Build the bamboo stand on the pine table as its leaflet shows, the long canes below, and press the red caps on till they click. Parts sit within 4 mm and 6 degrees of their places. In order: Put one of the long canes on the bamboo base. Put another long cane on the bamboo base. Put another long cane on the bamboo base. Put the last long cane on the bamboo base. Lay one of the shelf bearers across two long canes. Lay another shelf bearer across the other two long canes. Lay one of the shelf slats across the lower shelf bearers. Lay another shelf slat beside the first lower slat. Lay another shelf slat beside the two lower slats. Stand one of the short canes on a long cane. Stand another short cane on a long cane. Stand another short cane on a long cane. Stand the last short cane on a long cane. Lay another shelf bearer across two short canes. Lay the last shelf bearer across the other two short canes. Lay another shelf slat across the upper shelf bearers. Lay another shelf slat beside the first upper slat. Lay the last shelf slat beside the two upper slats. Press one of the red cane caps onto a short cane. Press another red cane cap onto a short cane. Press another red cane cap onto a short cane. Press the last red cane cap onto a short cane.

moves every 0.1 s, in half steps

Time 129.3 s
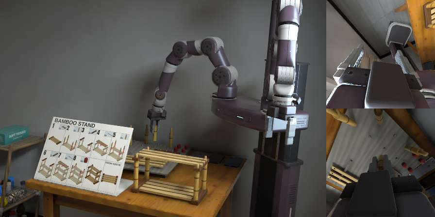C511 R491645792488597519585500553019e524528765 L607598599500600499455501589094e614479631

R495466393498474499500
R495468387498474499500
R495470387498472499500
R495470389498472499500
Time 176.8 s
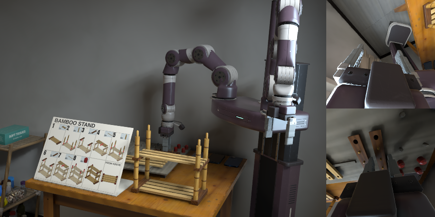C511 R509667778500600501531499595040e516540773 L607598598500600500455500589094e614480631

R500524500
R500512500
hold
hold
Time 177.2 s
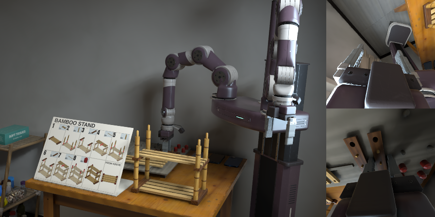C511 R509671778500600501531499595040e516544773 L607598598500600500455500589094e614480631

R503500499500500500460
hold
hold
R503502499
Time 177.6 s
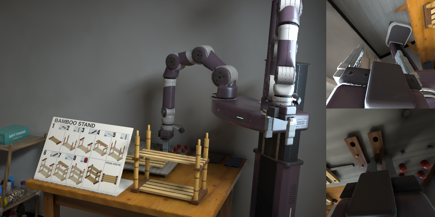C511 R509671778500600501531499595027e516544773 L607598598500600500455500589094e614480631

hold
hold
R501498498500500500510
hold
R500500500500500500513
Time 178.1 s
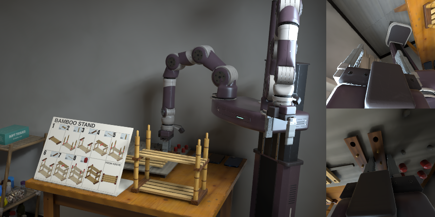C511 R509671778500600501531499595037e516544772 L607598598500600500455500589094e614480631

R502500501
R502492501
R503474499
R503460499
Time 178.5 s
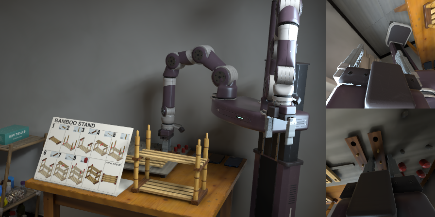C511 R509668778500600501531499595040e516542772 L607598599500600500455500589094e614480631

R501456498
R501462498
R503478499
hold
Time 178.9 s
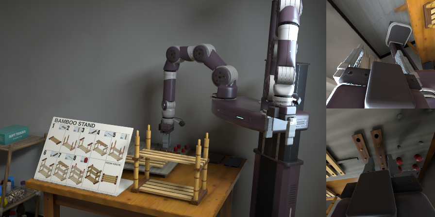C511 R509661778500600501531499595040e516534772 L607598598500600500455500589094e614480631

hold
R500516500
R500532500
R503538499
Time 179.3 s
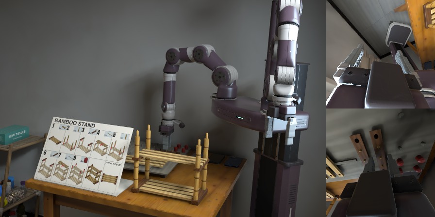C511 R509665778500600501531499595040e516538773 L607598598500600500455500589094e614480631

R500536500
R500524500
R500512500
hold
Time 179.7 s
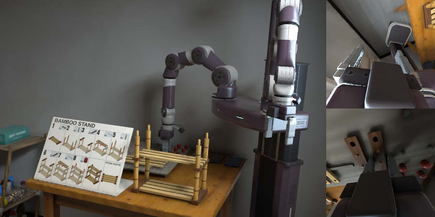C511 R509671778500600501531499595040e516544773 L607598599500600500455500589094e614480631

hold
hold
R502498501500500500460
hold
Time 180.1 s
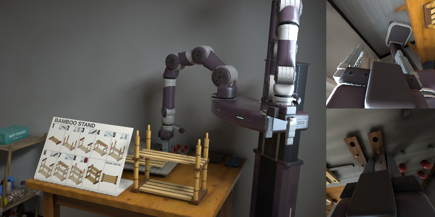C511 R509671778500600501531499595027e516544773 L607598598500600500455500589094e614480631

hold
hold
R501498498
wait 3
R500474500
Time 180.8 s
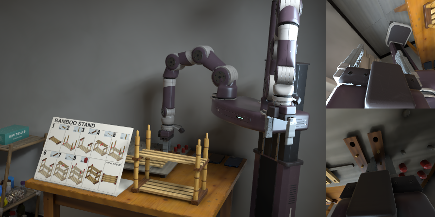C511 R509671778500600501531499595027e516544773 L607598598500600500455500589094e614480631

R501450498500498500500
R502442488500496500500
R505446474500492500500
R505454446498480499500
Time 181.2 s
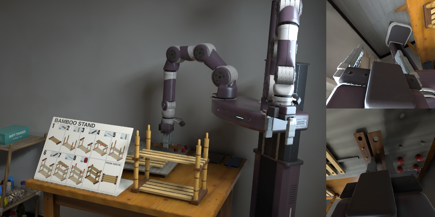C511 R509660776499600501528499596027e516533770 L607598599500600500455500589094e614480631

R505460419498470499500
R505464406498464499500
R507464402498464499500
R508464400498462499500
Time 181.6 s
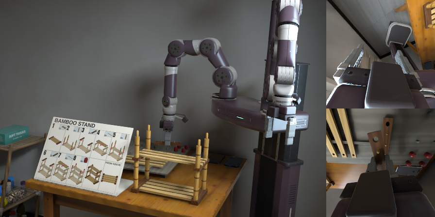C511 R510653760500600501507499600027e518525753 L607598598500600500455501589094e614480631

R508464400498462499500
R507464402498464499500
R504462403498464499500
R502462403498462499500
